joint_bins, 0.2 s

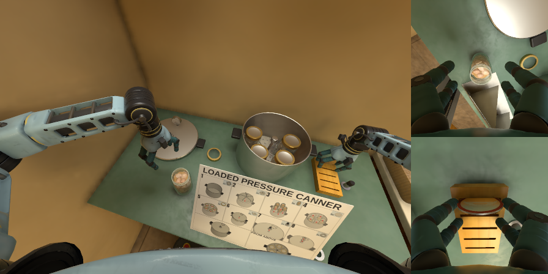R joints 66 65 -99 51 -78 59 -90, 446 -574 47, 0 0 -100, -28 -96 0, 65, tips 18 -39 131, 19 42 131, -19 36 131, -19 -37 131. L joints 79 50 -84 122 -98 91 30, 393 149 229, 0 0 -100, 76 -65 0, 76, tips 18 47 131, 19 -46 131, -19 -46 131, -19 46 131. Torso joints 752. Base. Head 0 53. Camera 128 -1 684, 60 0 -80, 0 -100 0

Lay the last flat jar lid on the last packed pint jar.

135 136 129 140 122 134 133 114 128 128 128 128 128 128 128 128 128 128 128 128 128 128 128 128 128 128 128 175 128 128 128 128 128 128 128 128 128 128 128 128 128 128 128 128 128 128
